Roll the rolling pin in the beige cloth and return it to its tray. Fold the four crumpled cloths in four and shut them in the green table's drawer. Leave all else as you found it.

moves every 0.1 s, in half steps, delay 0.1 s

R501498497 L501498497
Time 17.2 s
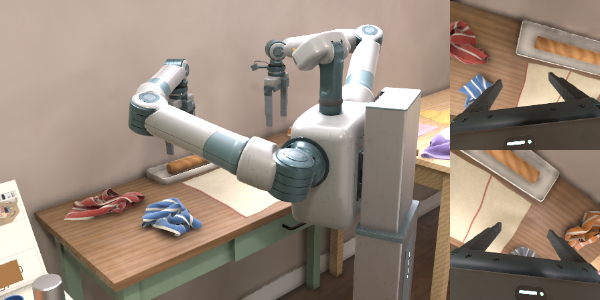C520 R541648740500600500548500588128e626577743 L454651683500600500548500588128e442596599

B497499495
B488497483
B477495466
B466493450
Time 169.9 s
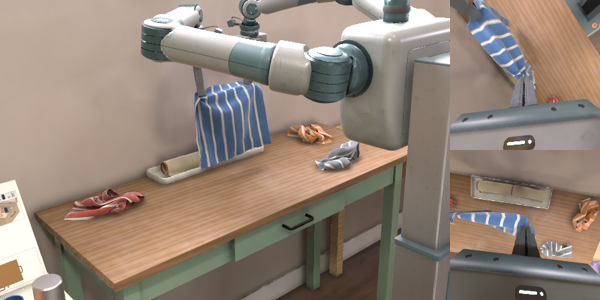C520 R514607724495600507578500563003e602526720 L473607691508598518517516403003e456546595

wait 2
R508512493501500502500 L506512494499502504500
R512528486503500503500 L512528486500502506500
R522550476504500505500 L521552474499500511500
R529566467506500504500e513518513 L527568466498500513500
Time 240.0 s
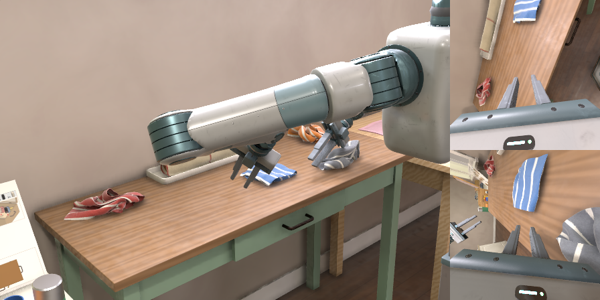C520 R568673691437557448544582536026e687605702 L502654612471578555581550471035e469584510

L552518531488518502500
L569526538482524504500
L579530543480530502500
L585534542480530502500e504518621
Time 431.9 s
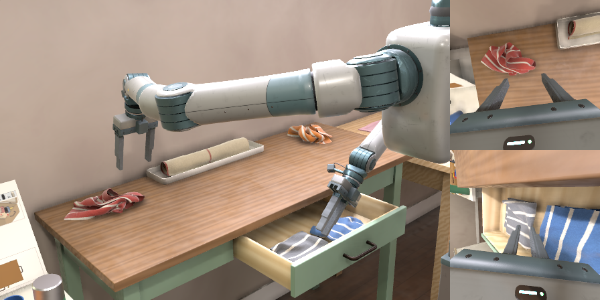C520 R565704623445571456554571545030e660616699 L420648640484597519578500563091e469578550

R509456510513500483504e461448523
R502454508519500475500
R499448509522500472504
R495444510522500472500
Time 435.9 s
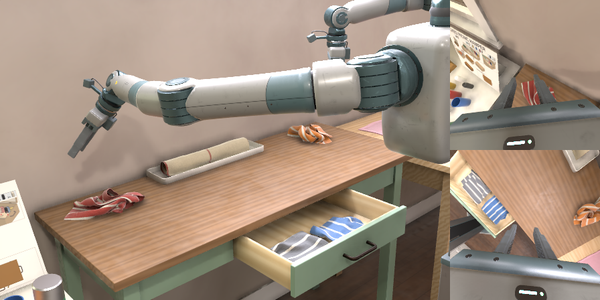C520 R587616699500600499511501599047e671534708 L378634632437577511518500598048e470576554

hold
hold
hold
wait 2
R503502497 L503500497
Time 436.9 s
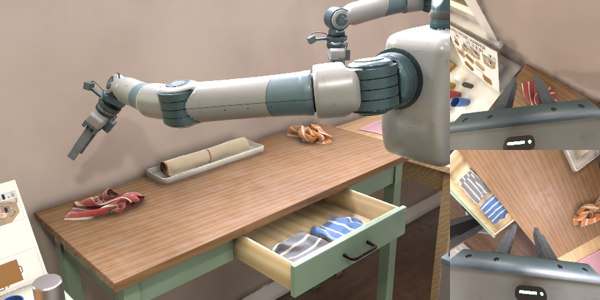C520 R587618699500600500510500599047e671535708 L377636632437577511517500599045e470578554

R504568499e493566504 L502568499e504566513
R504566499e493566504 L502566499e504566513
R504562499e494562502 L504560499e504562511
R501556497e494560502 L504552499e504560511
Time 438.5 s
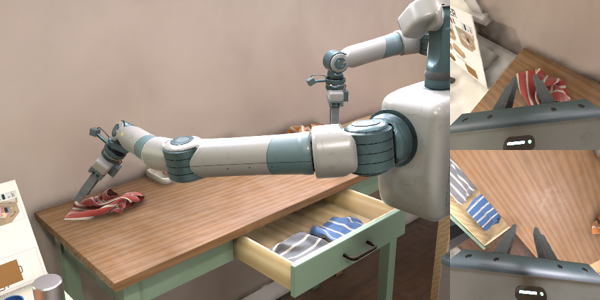C520 R587653699500600500510500599047e671570708 L377671632437577511517500598045e470613554

hold
hold
hold
L497508499
L491518499
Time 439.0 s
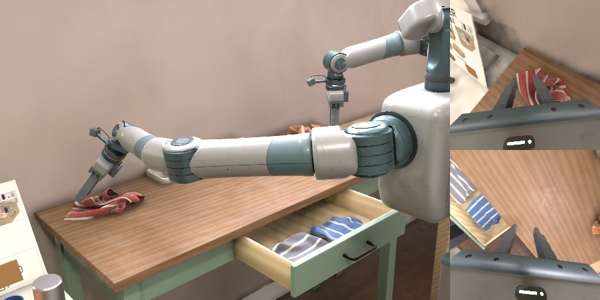C520 R587653699500600500510500599047e671571708 L377671632437577511517500598045e470613554

R502498499 L481532500
L473542502
L468548504
L465548503
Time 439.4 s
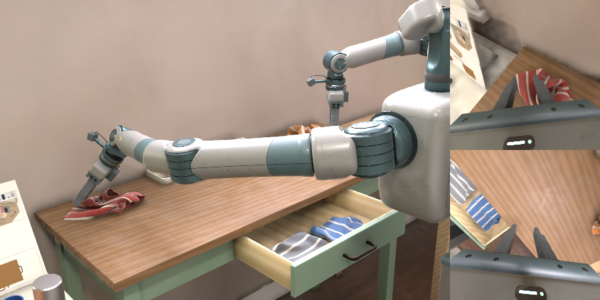C520 R587653699500600500510500599047e671571708 L375675632437577511517500598045e471615558

L472542503
L479534501
hold
L497508497
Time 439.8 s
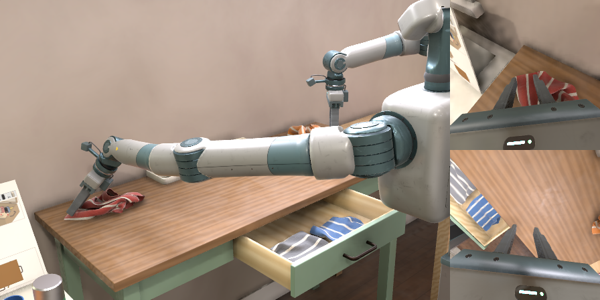C520 R587653699500600500510500599047e671571708 L369683633437577511517500598045e475619569

L503500497
L504498494
L507496496500500500497
hold
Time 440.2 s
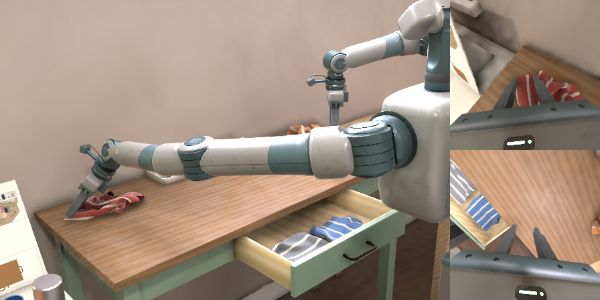C520 R587653699500600500510500599047e671571708 L368684633437577511517500598045e477620573

hold
L505496496
hold
hold
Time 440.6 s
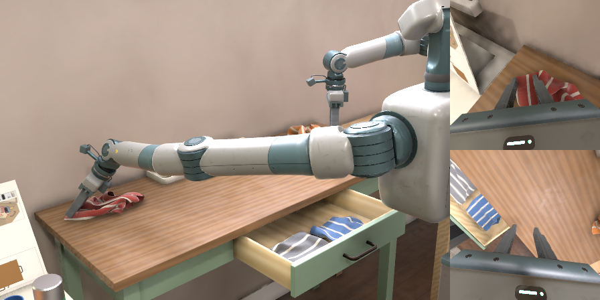C520 R587653699500600500510500599047e671571708 L368684633437577511517500598042e477620573

hold
L507496496500500500503
L507496496500500500503
L505496496
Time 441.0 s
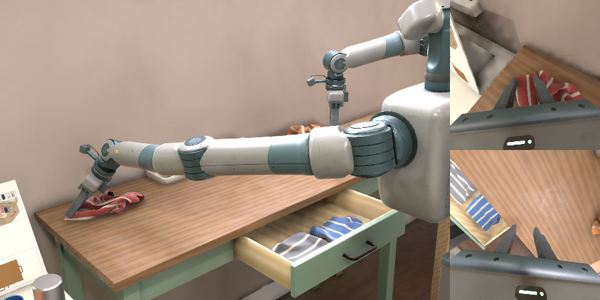C520 R587653699500600500510500599047e671571708 L368684633437577511517500598045e477619573

L505498496
hold
L506498498
L505498496
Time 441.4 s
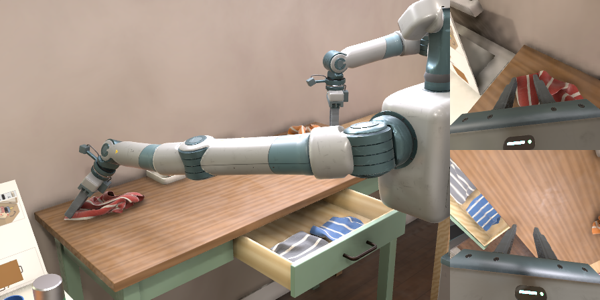C520 R587653699500600500510500599047e671571708 L368684633437577511517500599045e477619574

L505498496501500502497
hold
L505498496
L505498496500500500495
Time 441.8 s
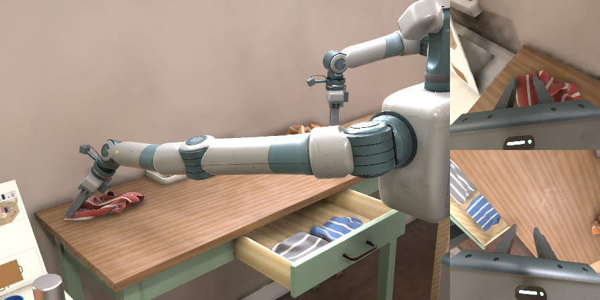C520 R587653699500600500510500599047e671571708 L367685633437577511517500598042e478620574

L506498498
L505498496
hold
L507498496500500500494
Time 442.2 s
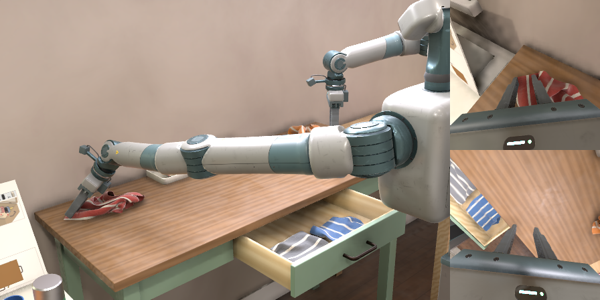C520 R587653699500600500510500599047e671571708 L367685633437577511517500598037e479620576

hold
L507498496
hold
L507498496500500500493
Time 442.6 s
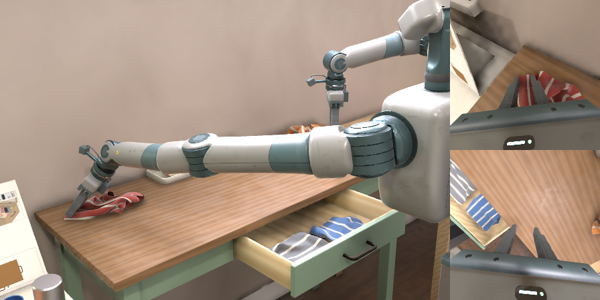C520 R587653699500600500510500599047e671571708 L367685633437577511517500598032e480619578

hold
hold
L506500494
L506500494500500500494
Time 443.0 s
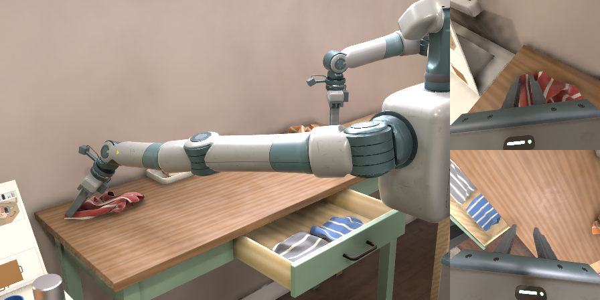C520 R588653699500600500510500599047e671571708 L367685634437577511517500598025e480619580

hold
hold
hold
L508500493500500500494
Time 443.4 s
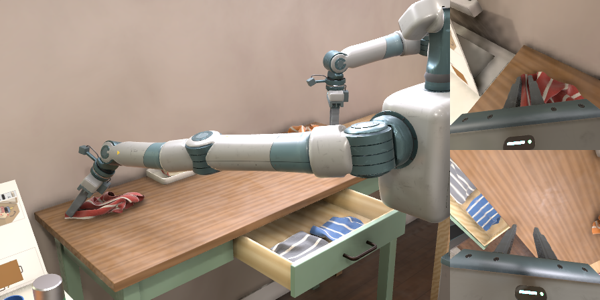C520 R588653699500600500510500599047e671571708 L367685633437577511517500598019e481619581

hold
hold
hold
L508502493500500500495
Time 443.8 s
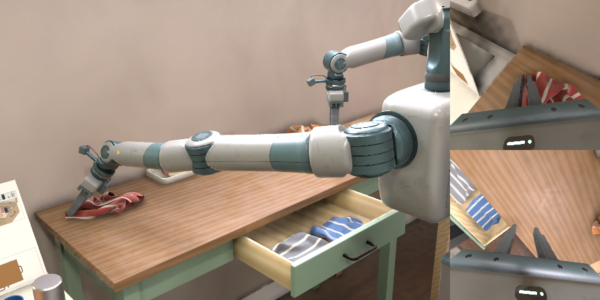C520 R588653699500600500510500599047e671571708 L367685634437577511517500598013e481619581

hold
hold
hold
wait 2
L508502493500500500495e504504511
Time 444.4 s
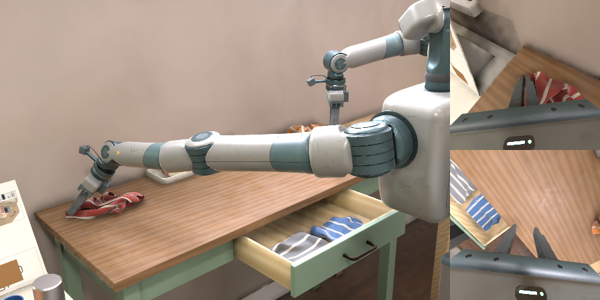C520 R588653699500600500510500599047e671571708 L367685634437577511517500598006e481619581

hold
hold
hold
hold
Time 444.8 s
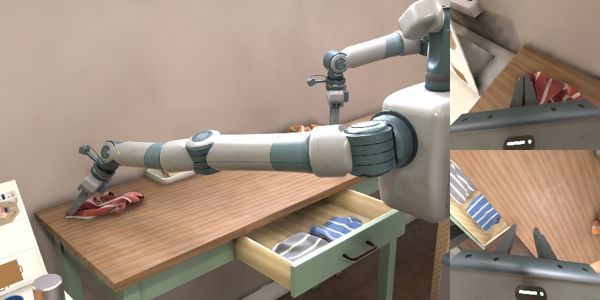C520 R588653699500600500510500599047e671571708 L367685633437577511517500599002e481619582

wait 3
R501496497 L508498493
R501486497e494490502 L508488493e504490505
R501472497e494476502 L508474493e504476507
R501454497e494458502 L508454493e505458509
R504442499e494446500 L509438495e503446503
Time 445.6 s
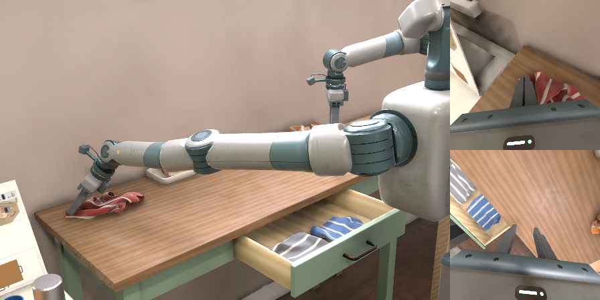C520 R587652699500600500510500599047e671569708 L367684633437577511517500598002e482618582

R502428499e496438499 L509424495e501438502
R502424499e496436499 L509422495e500434500
R501428497e494438500 L508426493e501436502
R501434497e494440500 L508432493e501438502
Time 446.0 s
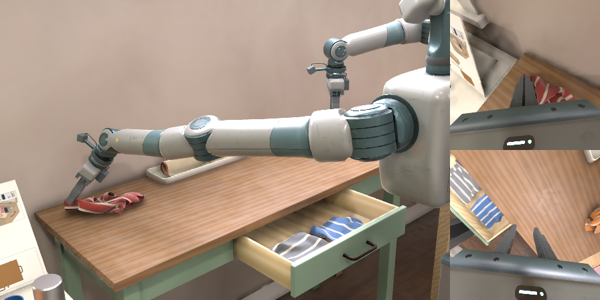C520 R588641699500600500510500599047e671560707 L367674634437577511517500599002e482608582

R501436497e494440500 L508432493e501440502
R501438497e492442501 L511436494e501440502
R501436497e494440500 L511432494e501440502
R501438497e492442501 L511436494e503440503
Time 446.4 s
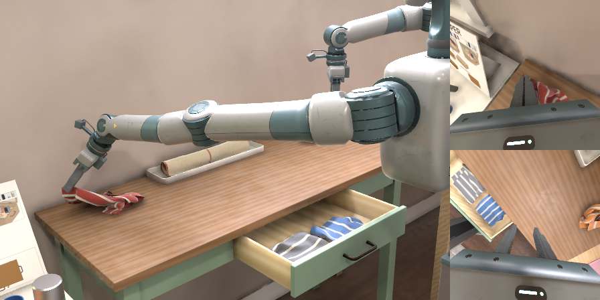C520 R588631699500600500510500599047e672550707 L367663634437577511517500599002e481598582

R502438499e494442500 L508434493e501440504
R502440499e494442502 L510436492e503442503
R502446499e492444502 L510444492e504444505
R501458497e492454502 L511456494e504456505
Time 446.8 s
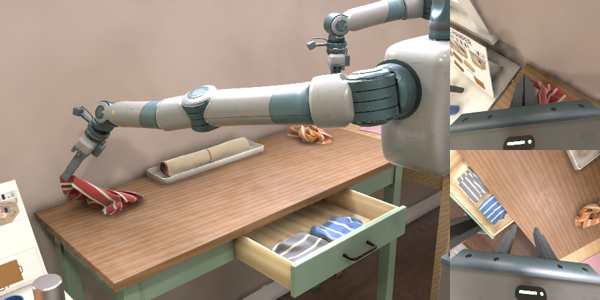C520 R587621699500600500510500599047e671540707 L367654634437577511517500599002e481588582

R501474497 L511472494e504474505
hold
hold
hold
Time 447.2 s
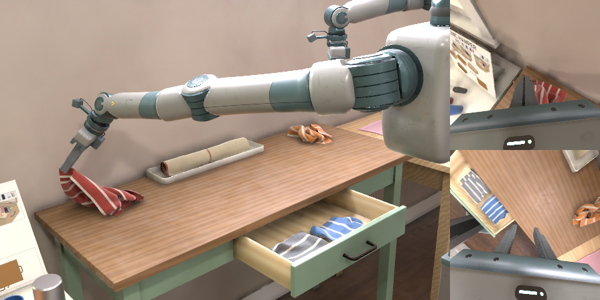C520 R587616699500600500510500599047e671534708 L367648633437577511517500599002e482582582

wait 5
L508496493
hold
hold
R501498497500498500500 L511484494502502499500e478510459
